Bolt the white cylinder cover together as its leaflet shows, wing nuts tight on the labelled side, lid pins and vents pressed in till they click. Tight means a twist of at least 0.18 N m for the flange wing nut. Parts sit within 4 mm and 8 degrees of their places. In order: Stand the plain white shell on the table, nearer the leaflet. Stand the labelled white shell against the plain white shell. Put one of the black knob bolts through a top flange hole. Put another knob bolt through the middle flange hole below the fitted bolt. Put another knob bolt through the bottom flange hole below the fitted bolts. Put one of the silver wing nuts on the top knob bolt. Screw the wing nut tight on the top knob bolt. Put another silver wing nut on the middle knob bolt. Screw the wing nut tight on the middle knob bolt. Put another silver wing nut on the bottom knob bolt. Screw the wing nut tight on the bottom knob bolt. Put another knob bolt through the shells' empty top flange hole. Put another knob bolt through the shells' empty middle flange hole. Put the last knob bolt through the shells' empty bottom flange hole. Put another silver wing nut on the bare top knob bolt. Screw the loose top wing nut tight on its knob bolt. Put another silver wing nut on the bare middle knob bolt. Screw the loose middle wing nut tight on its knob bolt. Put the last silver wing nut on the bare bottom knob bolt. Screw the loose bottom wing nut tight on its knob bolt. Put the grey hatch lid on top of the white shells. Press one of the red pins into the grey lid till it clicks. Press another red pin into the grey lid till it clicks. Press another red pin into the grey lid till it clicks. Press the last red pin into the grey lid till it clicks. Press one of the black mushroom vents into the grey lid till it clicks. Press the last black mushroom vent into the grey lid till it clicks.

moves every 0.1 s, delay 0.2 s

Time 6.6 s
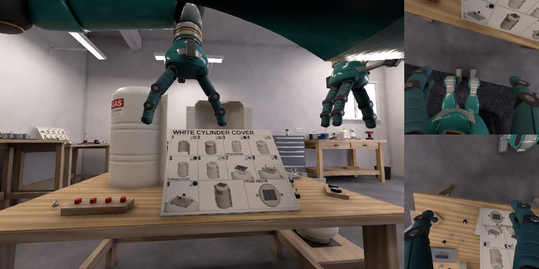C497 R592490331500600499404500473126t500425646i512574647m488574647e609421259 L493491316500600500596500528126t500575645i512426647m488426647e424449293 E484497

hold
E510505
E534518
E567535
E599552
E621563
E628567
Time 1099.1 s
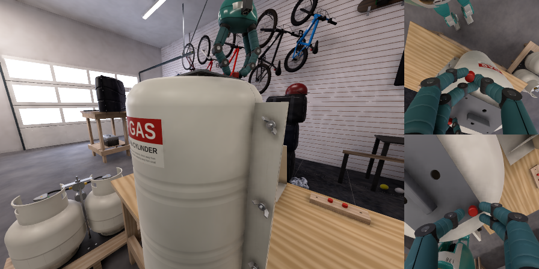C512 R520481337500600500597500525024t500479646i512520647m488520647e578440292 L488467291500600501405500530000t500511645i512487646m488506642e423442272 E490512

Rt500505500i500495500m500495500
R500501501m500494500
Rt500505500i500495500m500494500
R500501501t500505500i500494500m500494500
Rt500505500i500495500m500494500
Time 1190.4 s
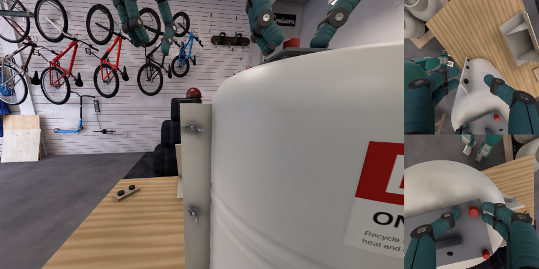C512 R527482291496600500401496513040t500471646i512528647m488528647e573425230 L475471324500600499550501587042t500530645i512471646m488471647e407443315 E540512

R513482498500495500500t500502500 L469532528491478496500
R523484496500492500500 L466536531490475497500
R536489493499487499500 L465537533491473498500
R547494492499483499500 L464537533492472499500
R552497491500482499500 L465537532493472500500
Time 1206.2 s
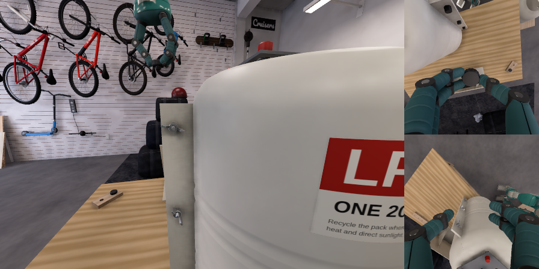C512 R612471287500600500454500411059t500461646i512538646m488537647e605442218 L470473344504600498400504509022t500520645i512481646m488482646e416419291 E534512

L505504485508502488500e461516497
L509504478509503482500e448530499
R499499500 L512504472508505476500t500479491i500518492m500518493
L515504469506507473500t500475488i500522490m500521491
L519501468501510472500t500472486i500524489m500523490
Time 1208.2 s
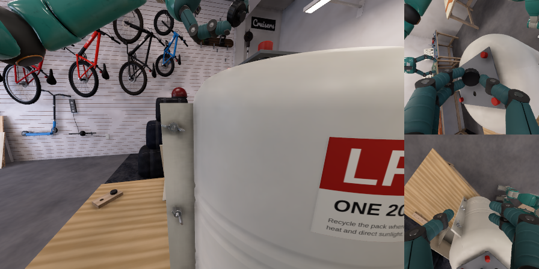C512 R612470287500600500454500411059t500461646i512538646m488537647e605442218 L513467310566560455437577512022t500520645i512481646m488482646e412469320 E534512

L526502512510484528500t500472487i500524490m500523490
L524504513512484527500
L522505512512485525500
L520507511512486523500e547470487
L516509509510489519500e535469484
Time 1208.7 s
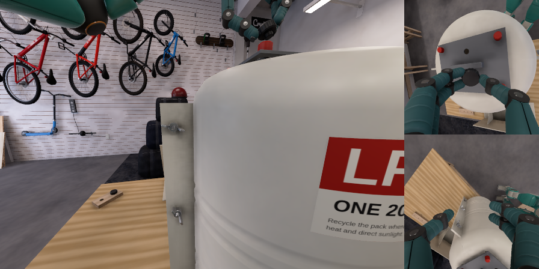C512 R612470287500600500454500411059t500461646i512538646m488537647e605442218 L528469317533592479406534498021t500520645i512481646m488482646e444453324 E534512

L511511507508491514500e525479487
L506512505505495508500e514491493
L502513503502498504500t500475489i500521491m500521492
L500510501t500481492i500517493m500516494
L500508500
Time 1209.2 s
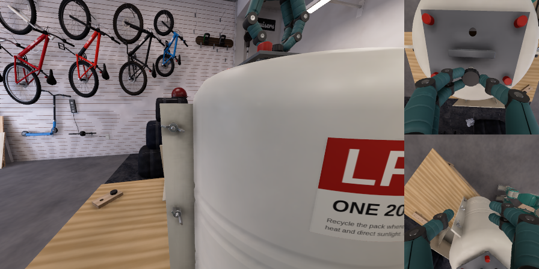C512 R612470287500600500454500411059t500461646i512538646m488537647e605442219 L535475322504600499402504483021t500520645i512481646m488482646e462441317 E534512

hold
L500501499
hold
L500500500
hold
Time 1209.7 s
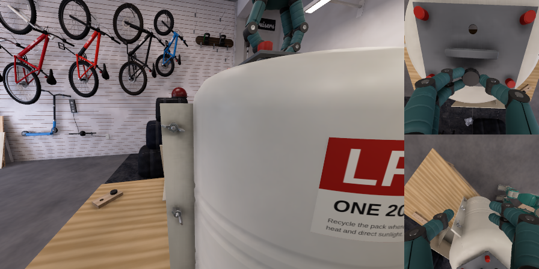C512 R612470287500600500454500411059t500461646i512538646m488537647e605442218 L535478322503600499402503483022t500520645i512481646m488482646e462442318 E534512

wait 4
L500501500
L500502500
L500503501
L500504501
L500505501
L500505501
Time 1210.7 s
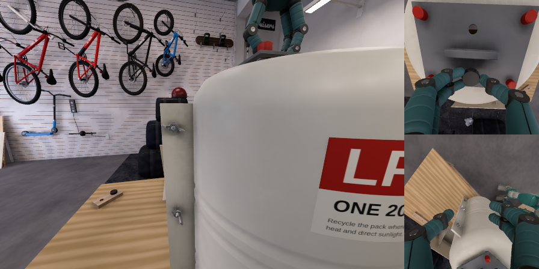C512 R612470287500600500454500411059t500461646i512538646m488537647e605442218 L535479322503600499402503483022t500520645i512481646m488482646e462442318 E534512

L500504501
L500504500
L500505500
L500505500
L500504500
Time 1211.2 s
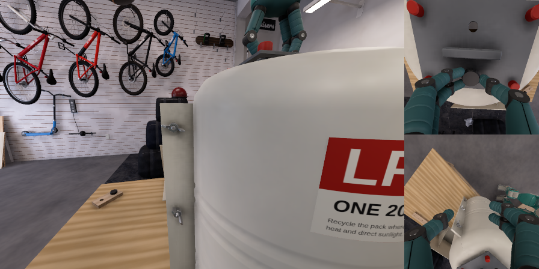C512 R612470287500600500454500411059t500461646i512538646m488537647e605442218 L535481322503600499402503483022t500520645i512481646m488482646e461444319 E534512

L500503500
hold
hold
L500502500
L500504500
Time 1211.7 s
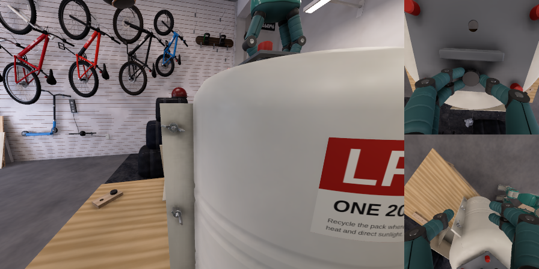C512 R612470287500600500454500411059t500461646i512538646m488537647e605442218 L535483322503600499402503483022t500520645i512481646m488482646e461445319 E534512

L500506500t500479492i500518493m500518494
L500508500500500501500t500476490i500521492m500520492
L500510500t500474488i500523490m500522490
L500511500t500473487i500524489m500524489
L500511500t500472486i500523491m500523490
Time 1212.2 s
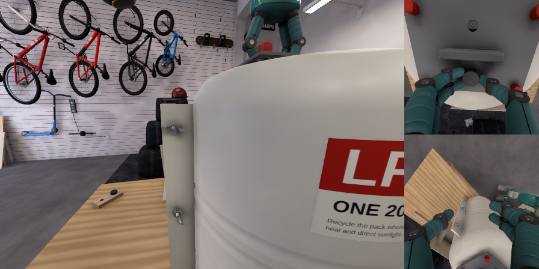C512 R612470287500600500454500411059t500461646i512538646m488537647e605442219 L535483322503600500402503483022t500520644i512480646m488482646e461445319 E534512

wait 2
L500509500
L500507500
L500503500
L500500500
L500498500
L500496500
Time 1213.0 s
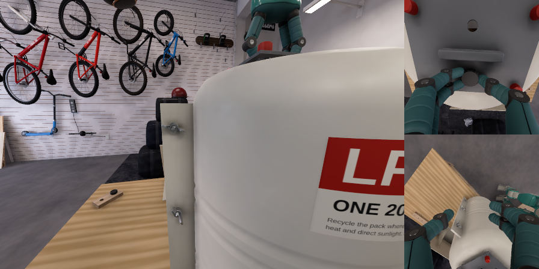C512 R612470287500600500454500411059t500461646i512538646m488537647e605442219 L535483322502600500402502482021t500519644i512480646m488481646e461445319 E534512

Lt500477490i500519493m500520493
Lt500481492i500516494m500517494
hold
hold
hold
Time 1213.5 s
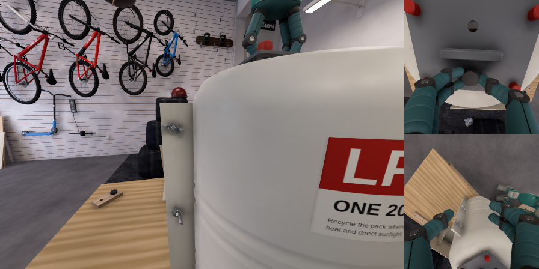C512 R612470287500600501454500411059t500461646i512538646m488537647e605442218 L535482322502600500402502483022t500519644i512480646m488481646e461444319 E534512

hold
hold
L500501500
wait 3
L500499500
L500497500
L501496500
L500496500
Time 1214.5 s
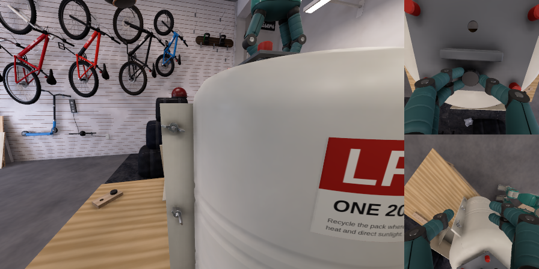C512 R612470287500600500454500411059t500461646i512538646m488537647e605442218 L535482322502600500402502483022t500519644i512480646m488481646e461444319 E534512

hold
hold
L500502500
L500503500
L500504500
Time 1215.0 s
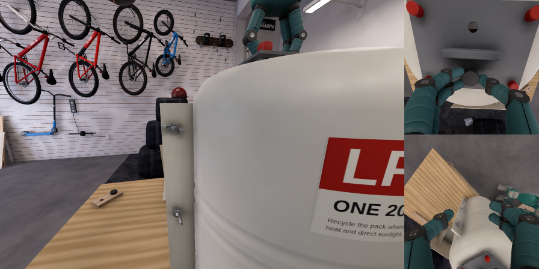C512 R612470287500600500454500411059t500461646i512538646m488537647e605442218 L535481322502600500402502483022t500519644i512480646m488481646e462444319 E534512

L500505500
L500505500
L500504500
hold
hold
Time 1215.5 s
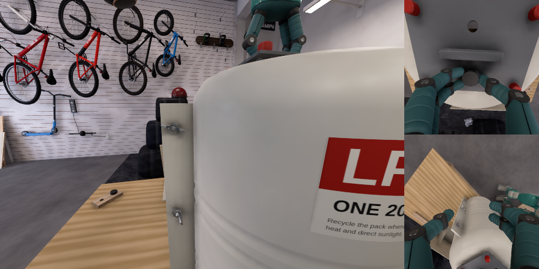C512 R612470287500600500454500411059t500461646i512538646m488537647e605442218 L535483322502600499402502483022t500519644i512480646m488481646e461445319 E534512

Lt500485494i500512496m500513496
Lt500495498i500504499m500504499
Lt500501500i500499500m500499500
Lt500502500i500498500m500498500
Lt500503500i500497500m500497500
Lt500502500
hold
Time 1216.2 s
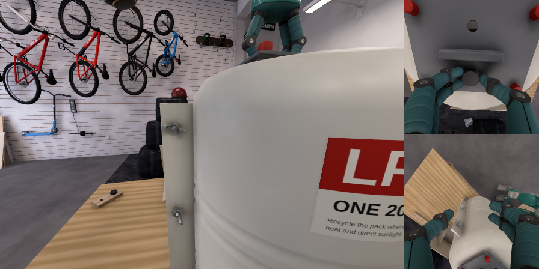C512 R612470287500600500454500411059t500461646i512538646m488537647e605442218 L535483322502600500402502483026t500522644i512478646m488479647e461445319 E534512

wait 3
Lt500502501
L500499500
L500497500
Lt500501500
Lm500498500
Lt500501500
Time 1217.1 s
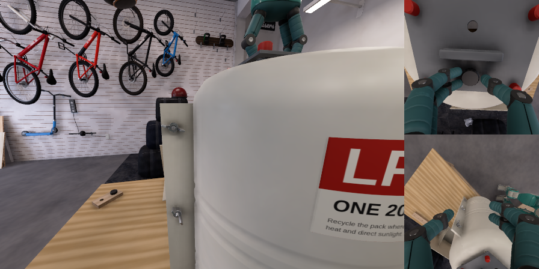C512 R612470287500600500454500411059t500461646i512538646m488537647e605442218 L535483322502600499402502483030t500524645i512476646m488477647e461445319 E534512

Li500499500
Lt500501501
Lt500501501
Lt500497501i500504500m500504500
Lt500495500m500505500
Lt500495500i500505500m500505500
Lt500494500i500505500m500505500
Lt500494498i500504499m500504499
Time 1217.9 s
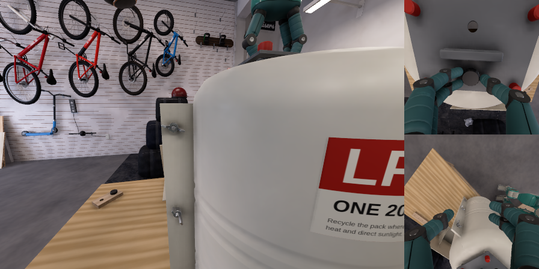C512 R612470287500600500454500411059t500461646i512538646m488537647e605442218 L535483322502600499402502483027t500522646i512478647m488478647e461445319 E534512

Lt500483492i500512495m500513495
Lt500472486i500521491m500522491
Lt500470484i500524490m500524489
Li500524490m500524490
hold
hold
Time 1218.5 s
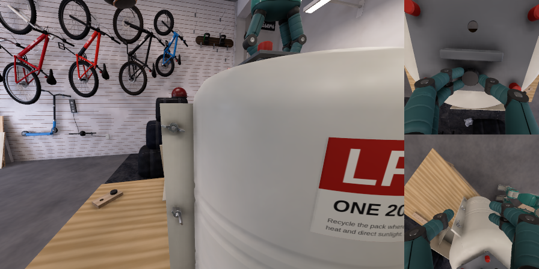C512 R612470287500600500454500411059t500461646i512538646m488537647e605442218 L535483322502600499402502483022t500519645i512480646m488481646e461445319 E534512

L501502500t500472486
L501504500e498497499
L500506500e498499500
L500508500
L500509500
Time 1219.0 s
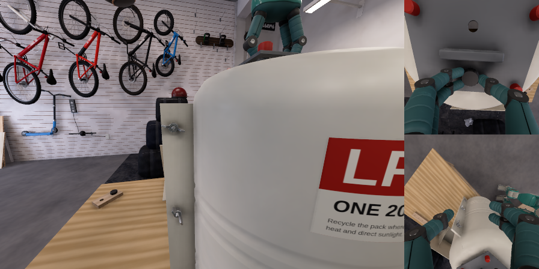C512 R612470287500600500454500411059t500461646i512538646m488537647e605442218 L535483322503600500402502483021t500519644i512480646m488481646e461444319 E534512

L500511500
hold
hold
L501508500
L501504500
L500501500
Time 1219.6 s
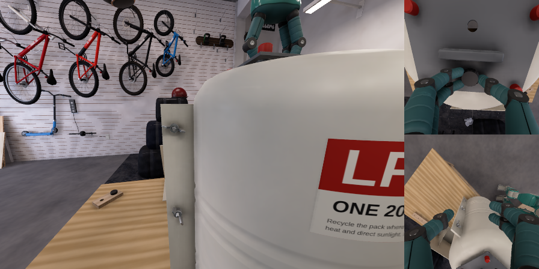C512 R612471287500600500454500411059t500461646i512538646m488537647e605442219 L535484322503600500402503482021t500518644i512480646m488480646e461444319 E534512

L500498500
hold
Lt500471485
hold
hold
